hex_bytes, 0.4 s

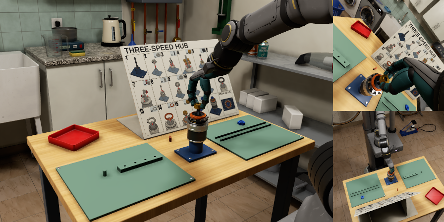R 95 277 790, 1 100 0, -56 1 83, 19, tips 13 24 104, 20 56 105, 6 56 105. Base. Camera 422, 1 36 93, 100 -3 0

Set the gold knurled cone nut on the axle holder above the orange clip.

8067FA876800800800F1E800800800800800800800800800800800800
